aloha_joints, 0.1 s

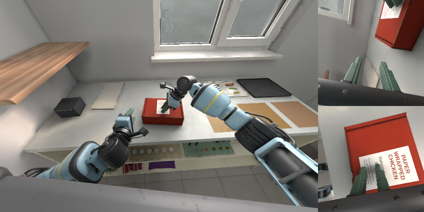R joints 86 11 -63 67 79 -77 -46, 580 17 94, 0 49 -87, 100 4 2, 20. L joints 43 36 -55 136 -26 -84 -26, 476 164 154, 96 4 -29, -29 -2 -96, 40. Torso joints 453. Base. Head 5 46. Camera 165 7 550, 69 6 -72, 9 -100 0
[0.756, 0.627, -0.952, 2.381, -0.451, -1.464, -0.455, 0.36, 1.502, 0.198, -1.099, 1.170, 1.372, -1.347, -0.804, 0.18, 0.453, 0.000, 0.000, 0.000, 0.086, 0.803]

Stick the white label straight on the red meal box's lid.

[0.757, 0.625, -0.952, 2.383, -0.452, -1.467, -0.457, 0.36, 1.526, 0.230, -1.080, 1.238, 1.386, -1.398, -0.757, 0.46, 0.453, 0.000, 0.000, 0.000, 0.085, 0.800]
